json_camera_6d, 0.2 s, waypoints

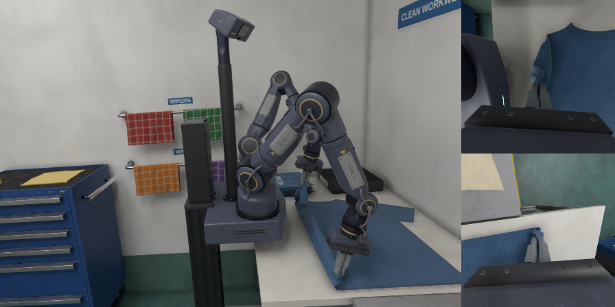R 325 349 914, -20 95 22, -98 -20 -3, 3. L 331 136 1390, -18 94 30, 98 18 3, 4. Base. Camera 1420, -7 -97 -22
{"right": {"position": [0.325, 0.349, 0.914], "rotation": [-0.019, 0.224, -0.974, -0.980, -0.197, -0.026], "gripper": 0.003}, "left": {"position": [0.331, 0.136, 1.390], "rotation": [0.024, -0.297, 0.955, 0.984, 0.177, 0.030], "gripper": 0.004}, "base": [0.000, 0.000, 0.000]}

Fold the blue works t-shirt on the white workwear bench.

{"right": {"position": [0.339, 0.347, 0.918], "rotation": [-0.020, 0.222, -0.975, -0.960, -0.275, -0.043], "gripper": 0.003}, "left": {"position": [0.370, 0.143, 1.391], "rotation": [0.134, -0.298, 0.945, 0.957, 0.285, -0.046], "gripper": 0.002}, "base": [0.000, 0.000, 0.000]}
